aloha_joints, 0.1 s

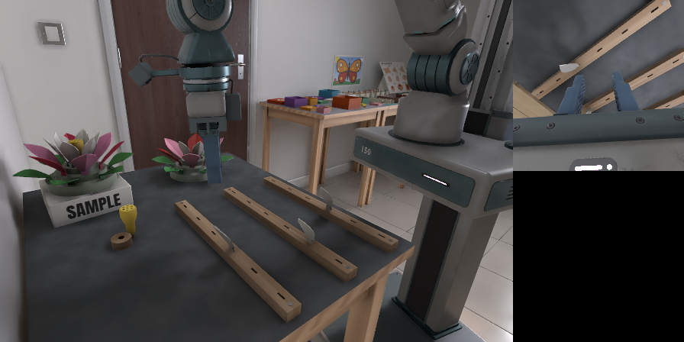R joints -9 39 -1 91 2 53 22, 602 81 913, -6 1 -100, -27 -96 1, 36. Torso joints 513. Base. Camera 700 497 1080, -35 -86 -37, -93 36 2
[-0.159, 0.683, -0.024, 1.593, 0.038, 0.920, 0.386, 0.32, 0.513, 0.000, 0.000, 0.000]

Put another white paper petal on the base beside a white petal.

[-0.169, 0.721, 0.045, 1.536, -0.031, 0.945, 0.192, 0.32, 0.513, 0.000, 0.000, 0.000]
